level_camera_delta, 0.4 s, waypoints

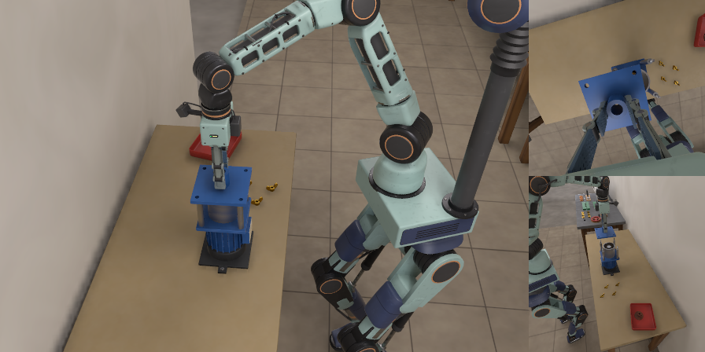R -104 868 983, 0 100 1, 9 -1 100, 37. Base. Camera 1212, 0 66 75, 100 0 0

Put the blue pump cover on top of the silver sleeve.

R494531563501500500483 B500500500
